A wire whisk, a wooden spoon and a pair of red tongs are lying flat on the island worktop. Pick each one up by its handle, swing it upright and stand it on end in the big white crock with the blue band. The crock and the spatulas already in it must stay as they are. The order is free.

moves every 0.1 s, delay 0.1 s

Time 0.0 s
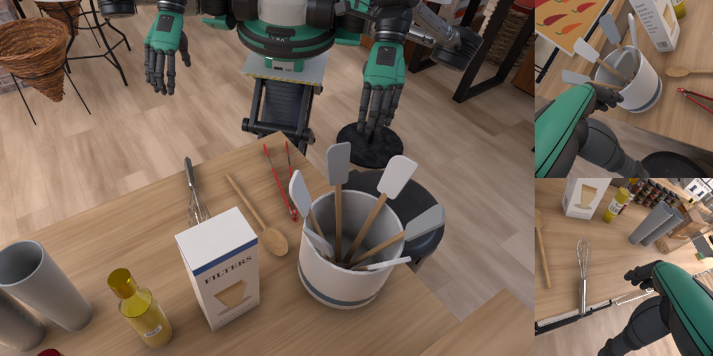C549 R445617436500600500477500403096t515488623i521606624m504606625r487607622l472604602e390605511 L549616404500600500525500597096t515512623i521394624m504394625r487393622l472396602e618615462

hold
Lm500502500
Li498500500m500519499r500511501l500502501
R500500500 Li496500500m500544485r500542494l502524507
Li495500500m501555462r502563467l506554496
Lm502540457r503550448l507561468
Li498500500m502517469l505538455
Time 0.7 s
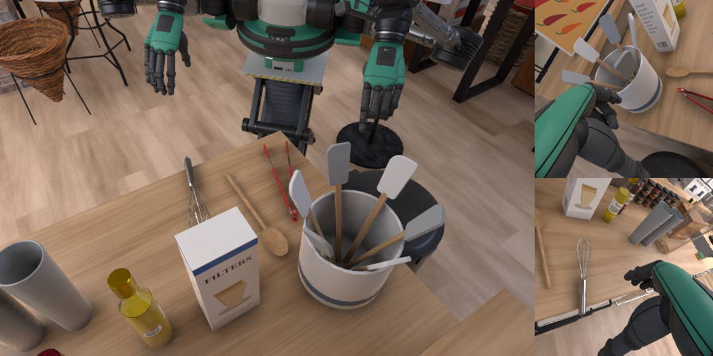C549 R445617436500600500477500403096t515488623i521606624m504606625r487607622l472604602e390605511 L549616404500600500525500597076t515512623i517395624m505448599r488450602l476438605e618615462

Lm501504488l501510466
Lm500501494l500499484
Li500501500m500500495r500499495l500499494
L497502500500497500500t500494501i500506501
L494505499500493500500t500489501i500511501r500500497
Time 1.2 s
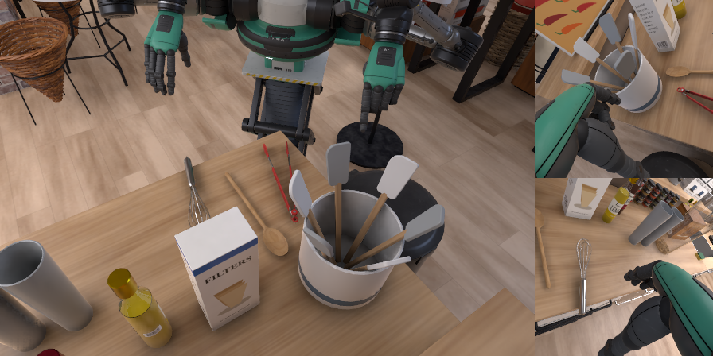C549 R445617436500600500477500403096t515488623i521606624m504606625r487607622l472604602e390605511 L549616403500600500524500597071t515512623i515396624m506456575r490460568l479461561e618615462

L489510497500488500500t500488501i500514501
L486513496500484501500t500487500i500514500
L484516496500482501500t500487500i500513500
L483516496501481500500t500487500i500513500
L483516496501481500500t500487500i500511500
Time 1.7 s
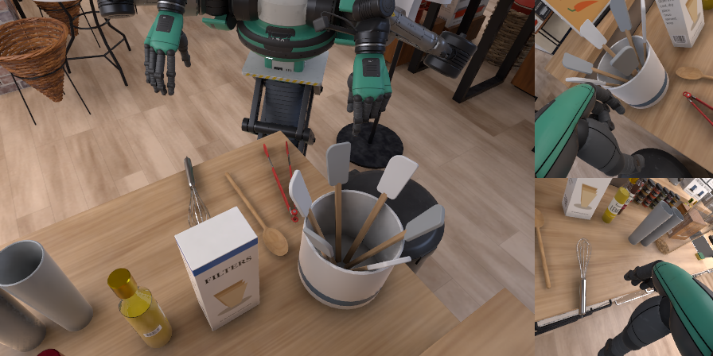C549 R445617436500600500477500403096t515488623i521606624m504606625r487607622l472604602e390605511 L542623402499600500499500600040t515492624i515417625m506456574r490460566l479461560e613616457

L483516496500481500500t500490500i500505500e482496486
L484516496500481501500t500498500i500503500e485490489
L484516496500481501500t500498500e483487489
L484516496500481501500i500504500l500500499e482487489
L484517495500481500500t501489498i501512498m500500498r500500498l500500498e480484489
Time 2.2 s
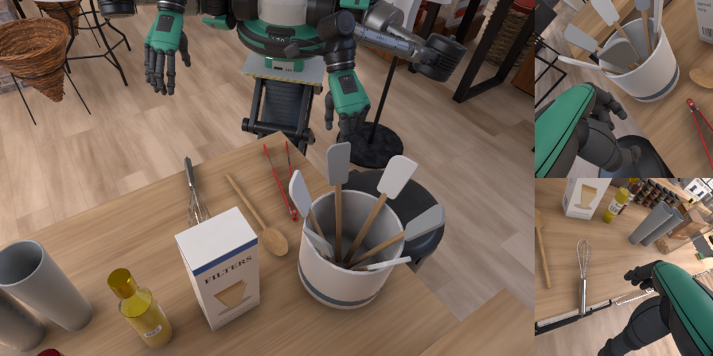C549 R445617436500600500477500403096t515488623i521606624m504606625r487607622l472604602e390605511 L533632400498600500465499593026t515482624i516426625m506456574r490460566l479461560e603614450

L484517495501481501500t500497500i500503500m500500501r500500499l500500499e478485489
L484516495500480501500t499501500i499496500m500500501r499500500e478487490
L484516496500481501500i499493501r500500501l500500501e475488490
L485516495500481500500e476485492
L485517495500481500500t500501500e475485493
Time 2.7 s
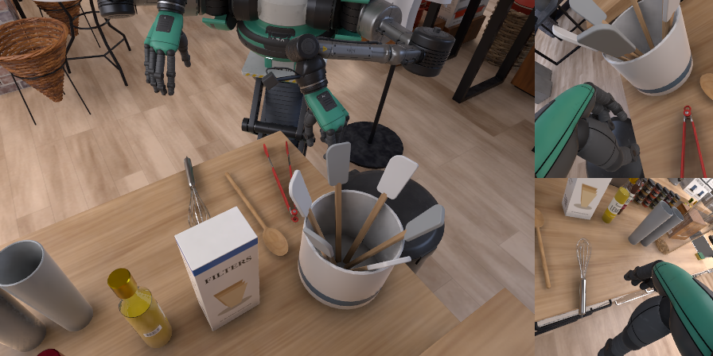C549 R445617436500600500477500403096t515488623i521606624m504606625r487607622l472604602e390605511 L525640397497600499434498576023t515480624i515427625m506456574r490460566l478461559e592607445

L486517495500481501500e472487493
L486516495500481501500e474489495
L487516494500481500500e472489496
L489517494500481500500e472490497
L490518494501481500500e471491498
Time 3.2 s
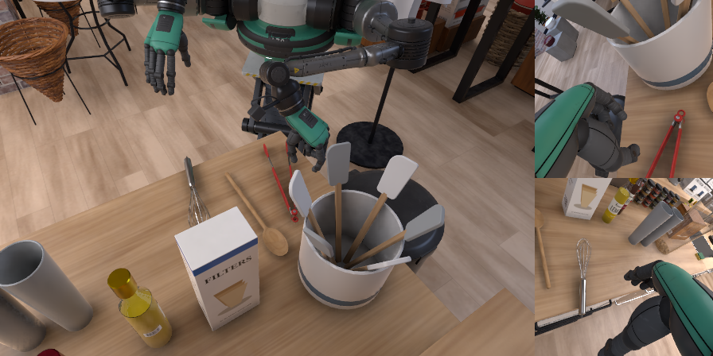C549 R445617436500600500477500403096t515488623i521606624m504606625r487607622l472604602e390605511 L518650394497600498412498548024t515480624i515426625m506456574r490460566l478461560e577600442

L492518494501481500500e471492499
L493517493501481500500e470496499
L494517493501481499500e471499501
L495518492501481499500e468504500
L496517491501481499500e472511501
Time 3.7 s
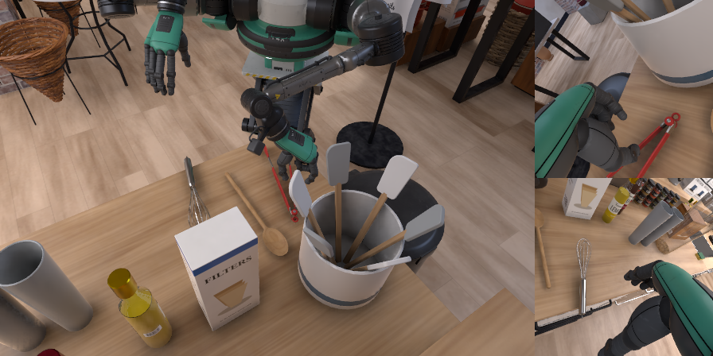C549 R445617436500600500477500403096t515488623i521606624m504606625r487607622l472604602e390605511 L514659391498600499401498515024t515480624i515426625m506456574r490460566l478461560e561597441

L497518492501481499500e473519500
L498515493501484499500
L498513494501487499500
L499508496501492499500
L500503499500496499500
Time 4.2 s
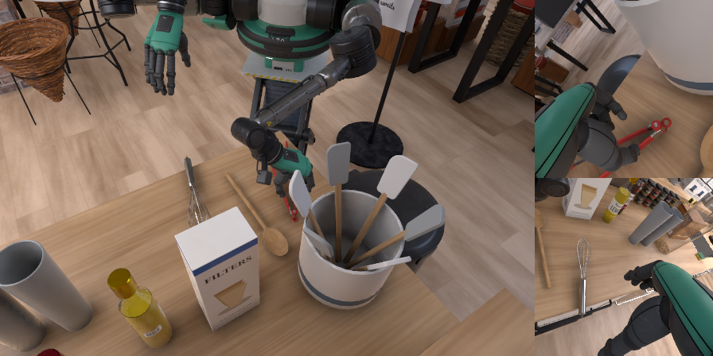C549 R445617436500600500477500403096t515488623i521606624m504606625r487607622l472604602e390605511 L512667387500600500401500485024t515480624i515426625m506456574r490460566l478461560e547605442

hold
hold
L500500500
L499505500
L499510501
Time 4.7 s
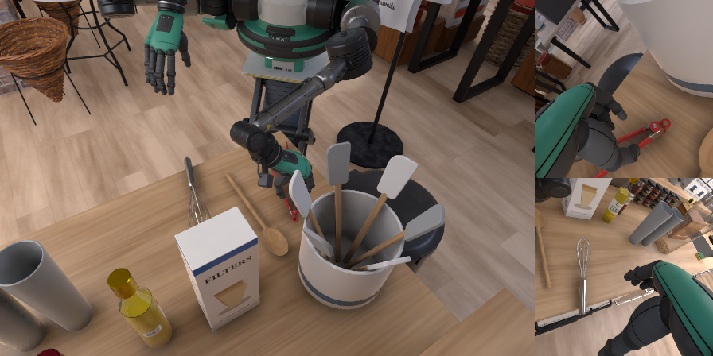C549 R445617436500600500477500403096t515488623i521606624m504606625r487607622l472604602e390605511 L512667387500600500401500484024t515480624i515426625m506456574r490460566l478461560e545607442

L499516502
L499518501
L499517501
L499513501
L500507501
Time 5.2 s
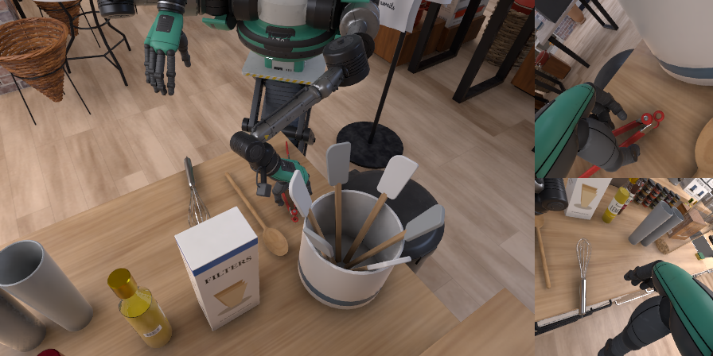C549 R445617436500600500477500403096t515488623i521606624m504606625r487607622l472604602e390605511 L512676387500600500401500484024t515480624i515426625m506456574r490460566l478461560e544611442

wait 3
L500500500
Lt500498500i500503500
Lt500495500i500505500
hold
Lt500496500i500505500
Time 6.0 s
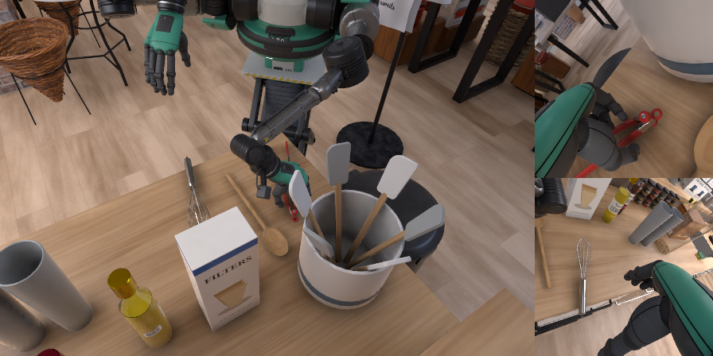C549 R445617436500600500477500403096t515488623i521606624m504606625r487607622l472604602e390605511 L512677387500600500401500484021t515478624i515429625m506456574r490460566l478461560e544612442

Lt500497500i500505500
Lt500497500i500505500
Lt500497500i500505500
Lt500496500i500505500
Lt500501500i500501500
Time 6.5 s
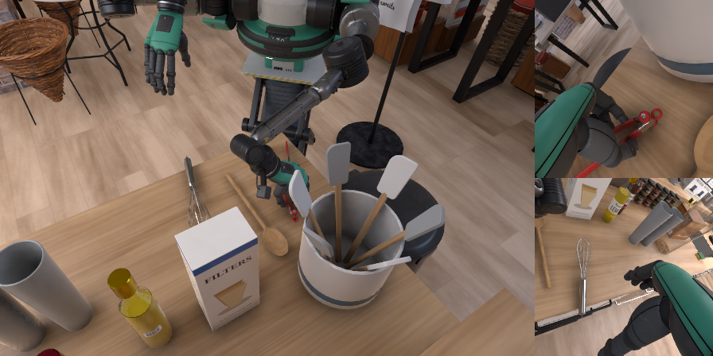C549 R445617436500600500477500403096t515488623i521606624m504606625r487607622l472604602e390605511 L512677387500600500401500484012t515473624i516435626m506456574r490460566l478461560e544612442

Lt501494499i501507498m500500499r500500499l501500499
Lt501487497i502513496m500500497r500500497l501500497
Lt501482495i502516494
L500498500m500500497r500500497l501500497
L500493500t502482495i503517494m500500497r500500497l501499497
L500485501t501484495m500500497r500500497
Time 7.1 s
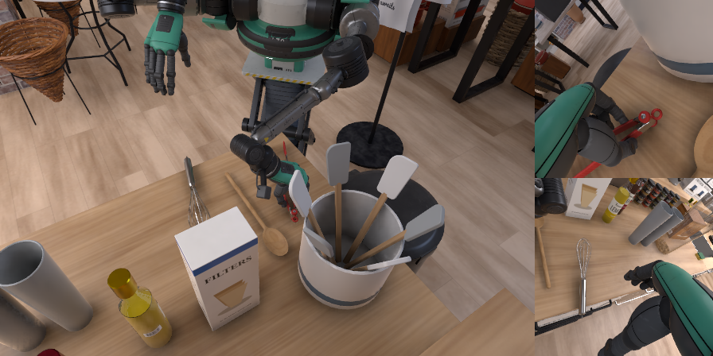C549 R445617436500600500477500403096t515488623i521606624m504606625r487607622l472604602e390605511 L512677387500600500401500484008t515470624i515439625m506456571r490460563l479461557e544612442

L500475502m500500497r500500497l500500498
L500465503m500500497r500500497l500500498e507479501
L500456504e507475502
L500453506m500500497r499499498l500499498e506473503
L499458507e504473505
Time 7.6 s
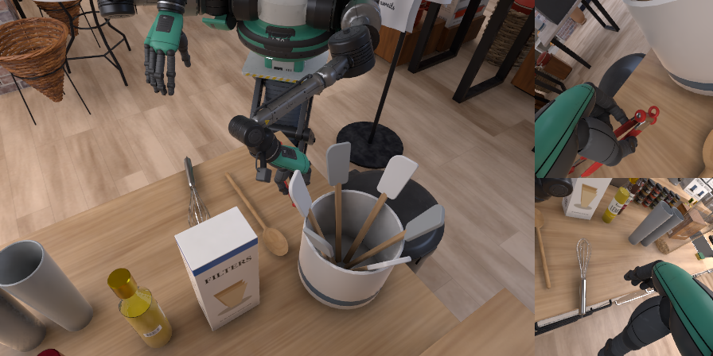C549 R445617436500600500477500403096t515488623i521606624m504606625r487607622l472604602e390605511 L512663388500600500401500484006t516469624i517440625m506456567r491460558l479460553e547604442

Re500500500 L499467507m500500497e501475507
L499483504m500499498r500499499l500499499e500486505
L500491501500500501500e500493501
hold
Lr500498499
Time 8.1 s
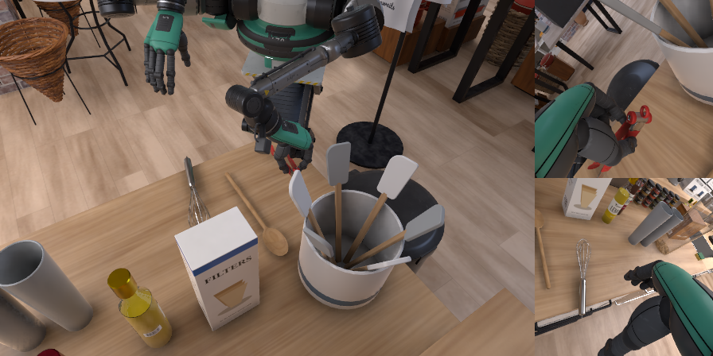C549 R445617436500600500477500403096t515488623i521606624m504606625r487607622l472604602e390605511 L511649391500600500401500484006t515469624i517440625m506455563r490459557l478459551e548594444

L500499500500501500500t502481494i502519493
L498496500497504500500t504468486i505531485m500500501r500499500l500500501
L496491500494507500500t506461480i508537478
L495485500491510500500t506462480i508535479l500499500
L494483500488513501500t507462480i508535479m500500499l500500499
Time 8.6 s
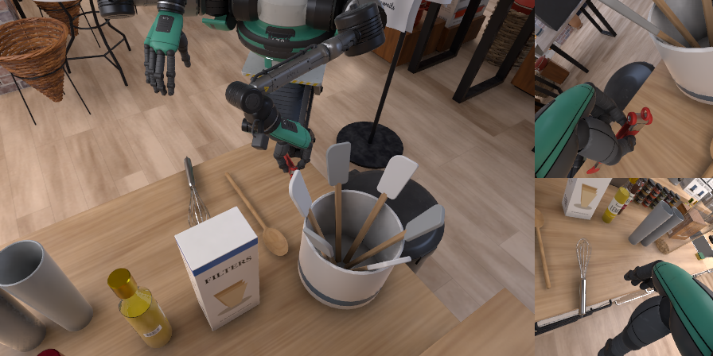C549 R445617436500600500477500403096t515488623i521606624m504606625r487607622l472604602e390605511 L511648390500600496401499489002t515466623i516443624m507455564r490457556l478459552e549592444

L492482499487514501500t506462480
L491482499487514501500i508536478e512479507
L490481498486513501500e509479508
L490481497486513501500
L490480497486513502500
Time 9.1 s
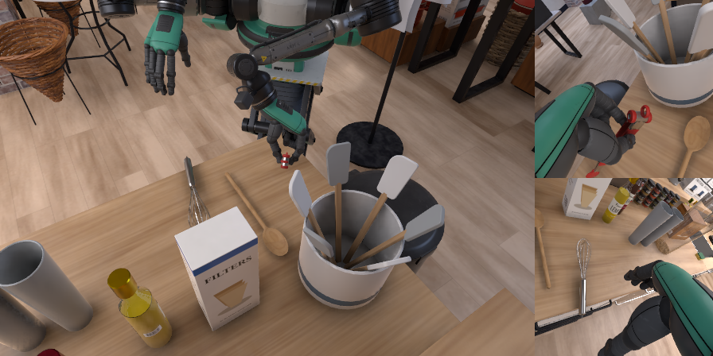C549 R445617436500600500477500403096t515488623i521606624m504606625r487607622l472604602e390605511 L507640389495597476401498511001t515465623i516442624m507455563r490457556l478458551e556582447

L490477497485512503500
L491470497485511503500
L492463497486511504500
L494455496488511504500e515482512
L496449496490510504500e514481513
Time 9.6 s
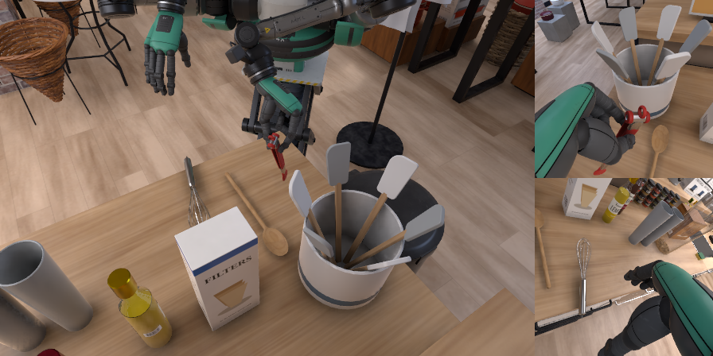C549 R445617436500600500477500403096t515488623i521606624m504606625r487607622l472604602e390605511 L501624386482586452406500535001t515465623i516442624m507455563r490457556l478459551e563574451

L498445495492508503500e513483513
L501444495493507503500e511486512
L502445493494506503500e509489511
L503444492495506504500e507490510
L505444489496505503500e505491509
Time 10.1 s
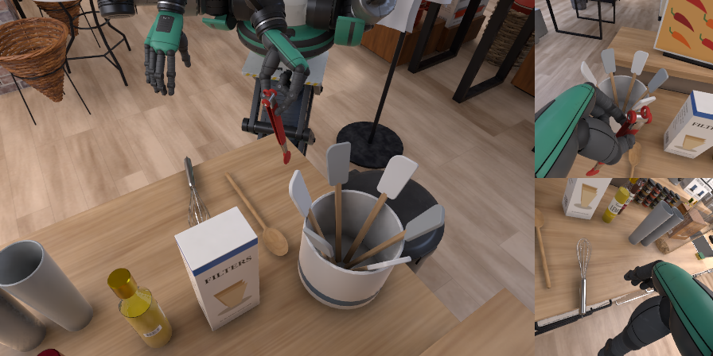C549 R445617436500600500477500403096t515488623i521606624m504606625r487607622l472604602e390605511 L499596383469577444413501549001t515465623i516442624m507455563r490457556l478459551e569566458

L506448489496505503500e502493507
L506456489497505502500e500494505
L504467491498504502500
L502481495
Lt508463480r499499499
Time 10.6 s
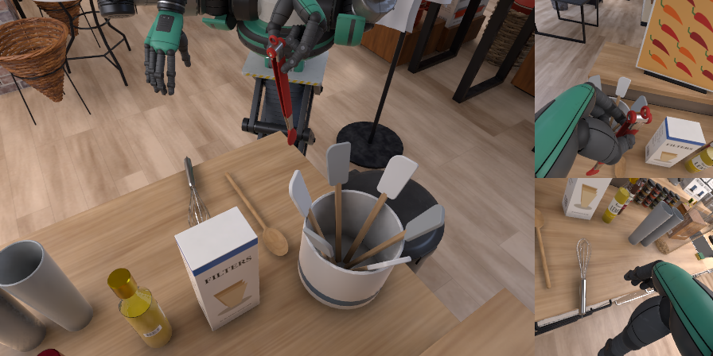C549 R445617436500600500477500403096t515488623i521606624m504606625r487607622l472604602e390605511 L501571378460572443418499557001t514465623i516442624m507455563r490457556l478459551e570562461

L500499500499500500500
hold
L501498499
L503491492497502502500
L506483483495505505500
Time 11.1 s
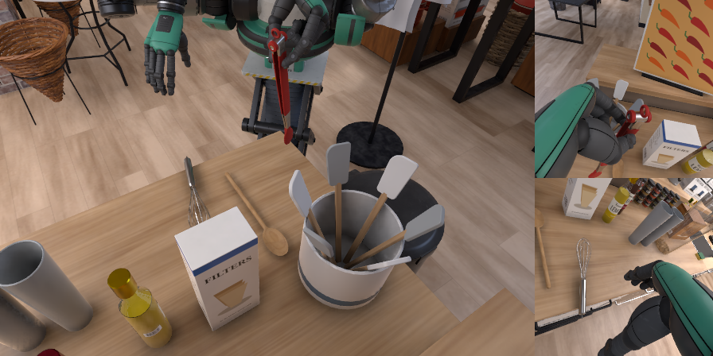C549 R445617436500600500477500403096t515488623i521606624m504606625r487607622l472604602e390605511 L502570377460571442418499557001t516465623i516442624m507455563r489457556l478459551e570562461

L514478473493507506500
L523479465493509505500
L533487462495510503500e519511494
L539497462496510502500e523514494
L540510462496509502500e525519492
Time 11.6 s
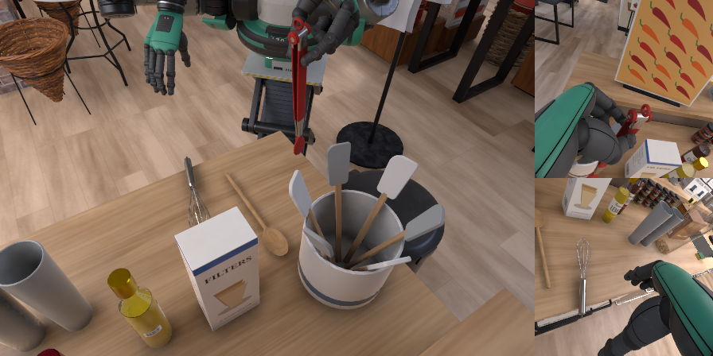C549 R445617436500600500477500403096t515488623i521606624m504606625r487607622l472604602e390605511 L509560362447562442426499567001t516465623i516442624m507455563r489457556l478459551e576566458

L537520462497509503500e523523489
L530527461497508504500e517525488
L523530461496508505500e510525486
L517528466497506505500e504523488
L512522474498505505500e501518491
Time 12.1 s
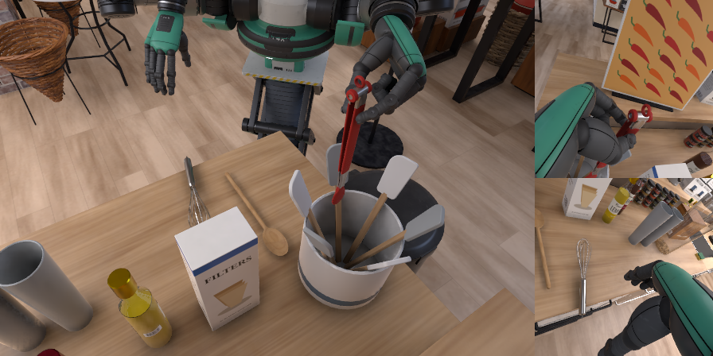C549 R445617436500600500477500403096t515488623i521606624m504606625r487607622l472604602e390605511 L525569344436557448437499578001t516465623i516442624m507455563r489457556l478459551e586578452

L505512486
hold
hold
hold
hold
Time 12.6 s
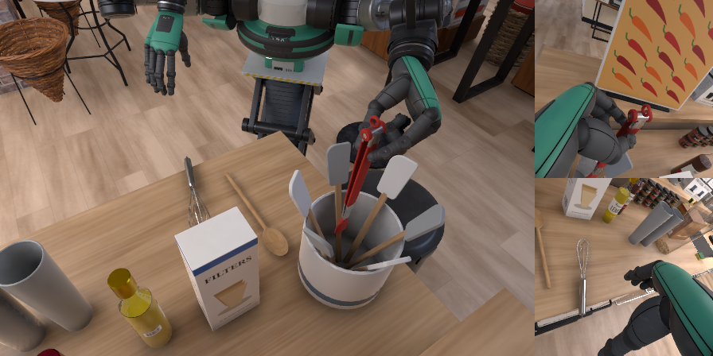C549 R445617436500600500477500403096t515488623i521606624m504606625r487607622l472604602e390605511 L529577334430552451442498581001t516465623i516442624m507455563r489457556l478459551e585582450

hold
Lt505469485i506531484
L500499501499500501500t504476490i505524489
Lt503483494i503517493
L500499501500500500500t503487496i502514495
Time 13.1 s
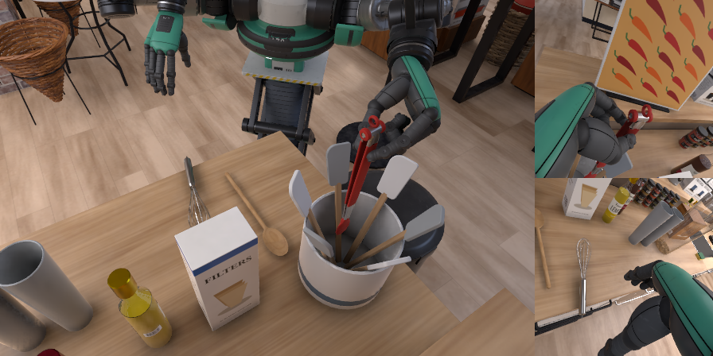C549 R445617436500600500477500403096t515488623i521606624m504606625r487607622l472604602e390605511 L529577334430551451442498581002t516465623i516442625m507455563r489457556l478459551e586582450

Lt503489497i502511496
L500499500t503490497i502510497
Lt502490497i501510497
L500500501t501491497i501509497
L499506500499500499500
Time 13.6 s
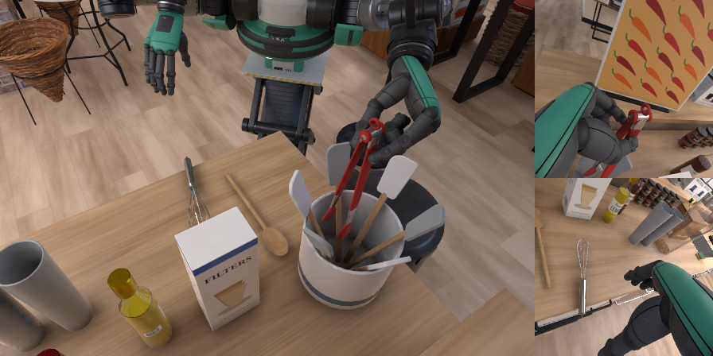C549 R445617436500600500477500403096t515488623i521606624m504606625r487607622l472604602e390605511 L529577334430551451442498581008t517470624i516439626m507455563r489457556l478459551e585582450

L498512500498500499500t501491497i502509497
L497520499498500498500i501509497
L497525499498501498500t500491498
L497528499498501498500m500500501r500500501l501500501
L498530499i501509498
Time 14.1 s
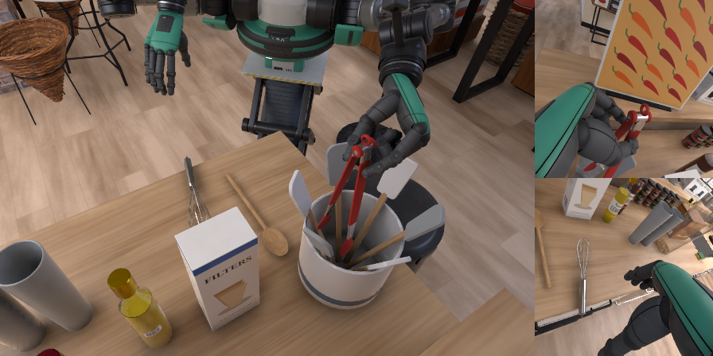C549 R445617436500600500477500403096t515488623i521606624m504606625r487607622l472604602e390605511 L527584334431552450442502582010t516472624i515437626m507455563r489457556l478459551e588585450

L499530499
L499531499e505507499
L499531499t502491498r500501500
L498529500m500500501
L499525500
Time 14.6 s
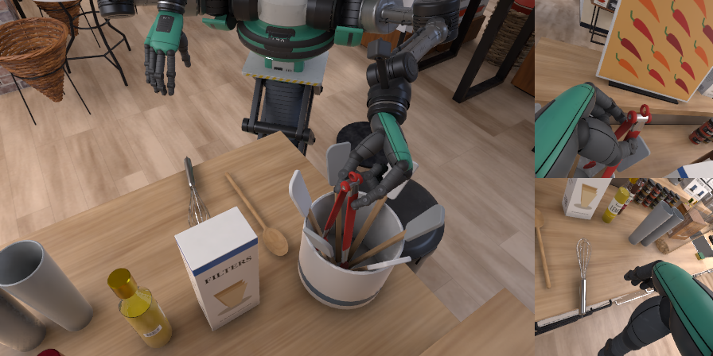C549 R445617436500600500477500403096t515488623i521606624m504606625r487607622l472604602e390605511 L527601333431552450443503582010t515472624i515437626m507455563r490457557l478459551e592590449

L499519500
L500510500
hold
hold
hold
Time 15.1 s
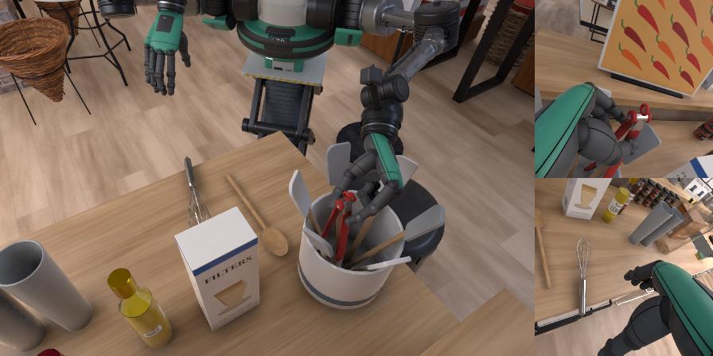C549 R445617436500600500477500403096t515488623i521606624m504606625r487607622l472604602e390605511 L526610333431552450443503582010t516472624i515437626m507455564r490458557l478459552e593593448

hold
hold
L500498501
hold
Lt500491498
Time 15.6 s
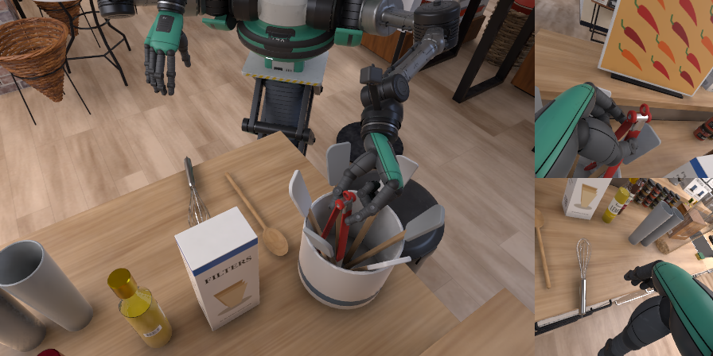C549 R445617436500600500477500403096t515488623i521606624m504606625r487607622l472604602e390605511 L526610333431552450443503582010t516472624i515437626m507455564r490458557l478459552e593593448

hold
hold
L501507500501500500500
L502515499
L501523499501501500500e501505499
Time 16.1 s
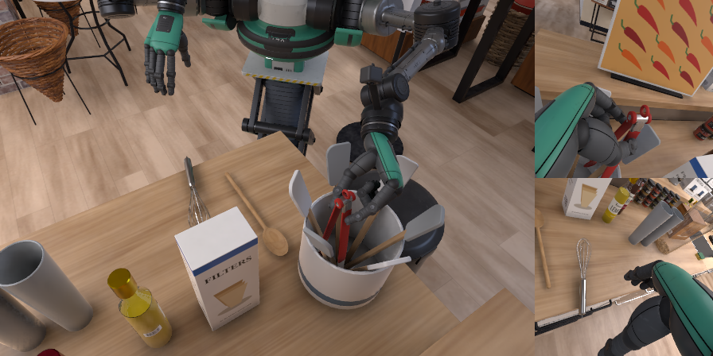C549 R445617436500600500477500403096t515488623i521606624m504606625r487607622l472604602e390605511 L526610333431552450443503582010t515472624i515437626m507455564r490458557l478459552e593593448

L499526499499502500500
L497524500498502499500
L497518501497502498500
L498509501
L500502501499500499500
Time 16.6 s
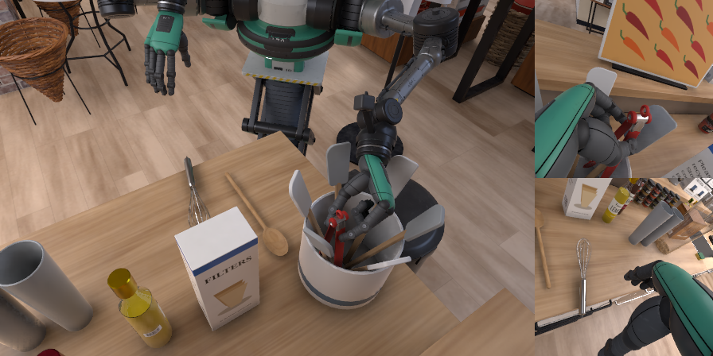C549 R445617436500600500477500403096t515488623i521606624m504606625r487607622l472604602e390605511 L525622332430552451445505583010t515472624i515437626m507455564r490458557l478459552e594597447

hold
L500499501
Lt501494499i501508498
Lt500498500i500503500
Lt500501500i500499500
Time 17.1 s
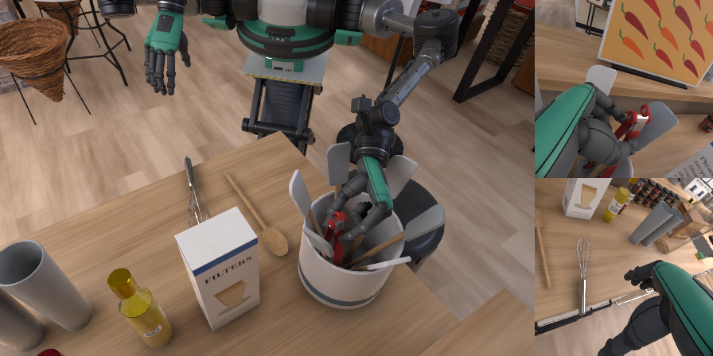C549 R445617436500600500477500403096t515488623i521606624m504606625r487607622l472604602e390605511 L525623333431552450445506583011t515472624i515437626m507455564r490458557l478459552e594598447

Lt500501500i500499500
Lt500502499i500498499
Lt500502500i500498500
Lt500505500i499493500m500501501r500501501l500501501
Lt501510500i500489499m500501505r500502503l500501504
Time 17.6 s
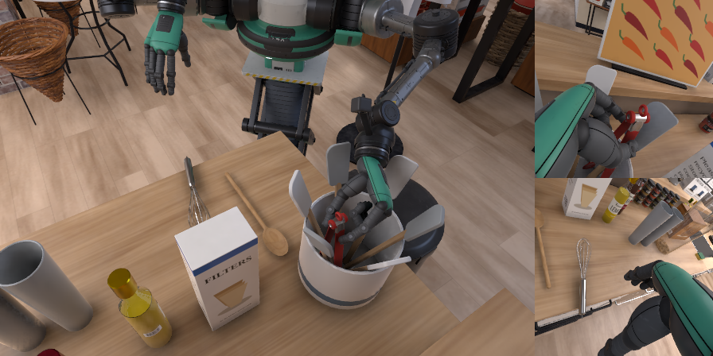C549 R445617436500600500477500403096t515488623i521606624m504606625r487607622l472604602e390605511 L525623333431552450445506583015t514475624i515434626m507455564r490458557l478459552e594598447

Lm500500504r500502506l500501503
Lt500504500m500500506l501502503
Lm500500506r500500504l501502503
Lr500499503
L501499501r500500502
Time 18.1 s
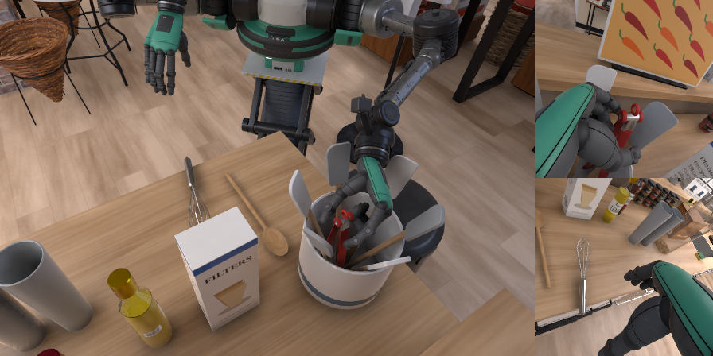C549 R445617436500600500477500403096t515488623i521606624m504606625r487607622l472604602e390605511 L525623333431552451445506583028t515483625i515423625m507456573r490460564l479462557e594598447

L505496503r500500502l501500502
L510490507
L515482513
L517476519500502499500l500499501
L512472524500504495500e520485517
